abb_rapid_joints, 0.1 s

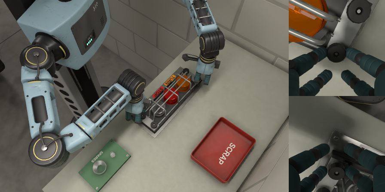R joints 71 57 -79 130 -101 93 155, 358 -169 48, 0 0 -100, -12 99 0, 18, tips 19 -17 131, 19 17 131, -19 19 131, -19 -22 131. L joints 87 21 -93 76 88 -85 -28, 536 78 48, 0 0 -100, -12 99 0, 22, tips 18 19 131, 19 -20 131, -19 -14 131, -19 14 130. Torso joints 681. Base. Camera 596 -530 927, -24 44 -87, 91 40 -5
T_ROB_R: MoveAbsJ [71.3,56.7,-78.9,130.4,-101.1,93.1,155.3], vmax, fine, tool0;
T_ROB_R: g_MoveTo 18.2;
T_ROB_R: Set_thumb [18.6,-17.0,131.0];
T_ROB_R: Set_index [18.6,17.4,131.3];
T_ROB_R: Set_middle [-18.6,19.4,131.3];
T_ROB_R: Set_ring [-18.6,-22.1,130.9];
T_ROB_L: MoveAbsJ [87.1,21.2,-93.0,75.7,88.4,-85.5,-28.4], vmax, fine, tool0;
T_ROB_L: g_MoveTo 22.4;
T_ROB_L: Set_thumb [18.4,18.6,130.9];
T_ROB_L: Set_index [18.6,-20.0,131.4];
T_ROB_L: Set_middle [-18.6,-14.4,130.9];
T_ROB_L: Set_ring [-18.6,14.2,130.5];
Set_torso [681.3];
Set_base [0.0,0.0,0.0];

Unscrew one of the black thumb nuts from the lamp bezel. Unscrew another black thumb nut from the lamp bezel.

T_ROB_R: MoveAbsJ [71.6,57.6,-79.3,130.2,-100.8,92.6,139.9], vmax, fine, tool0;
T_ROB_R: g_MoveTo 0.0;
T_ROB_R: Set_thumb [18.6,-3.9,125.4];
T_ROB_R: Set_index [18.6,-2.9,121.7];
T_ROB_R: Set_middle [-18.6,-3.2,121.3];
T_ROB_R: Set_ring [-18.6,0.4,122.3];
T_ROB_L: MoveAbsJ [86.7,22.3,-92.5,76.8,88.0,-85.7,-14.1], vmax, fine, tool0;
T_ROB_L: g_MoveTo 4.3;
T_ROB_L: Set_thumb [18.4,1.9,123.5];
T_ROB_L: Set_index [18.6,6.5,118.9];
T_ROB_L: Set_middle [-18.6,9.3,118.1];
T_ROB_L: Set_ring [-18.6,-8.9,118.8];
Set_base [-0.1,0.0,0.0];
